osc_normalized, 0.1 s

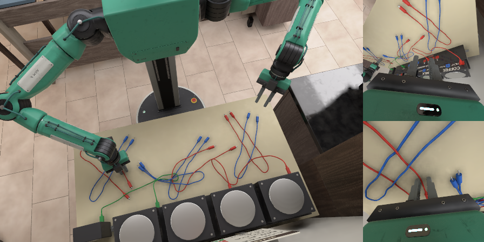R 509 -292 18, 24 6 -97, -25 97 0, 16. L 431 353 260, 34 -36 -86, 72 69 -1, 26. Base. Camera 801 -32 1098, -40 5 -91, 23 97 -4

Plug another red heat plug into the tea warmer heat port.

[-0.001, 0.002, 0.007, 0.000, 0.000, 0.000, 0.71, 0.000, 0.000, 0.000, 0.000, 0.000, 0.000, 0.53, 0.000, 0.000, 0.000]
